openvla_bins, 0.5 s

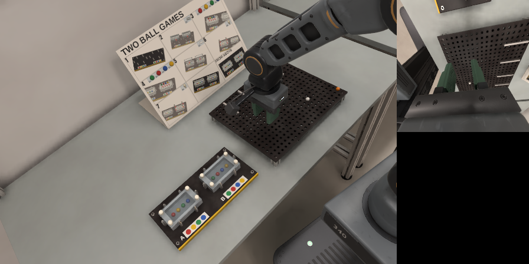R 179 -51 800, 19 59 78, -66 -51 55, 34. Base. Camera 751, -19 -59 -78

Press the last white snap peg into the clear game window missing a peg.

131 126 128 128 128 128 92 128 128 128
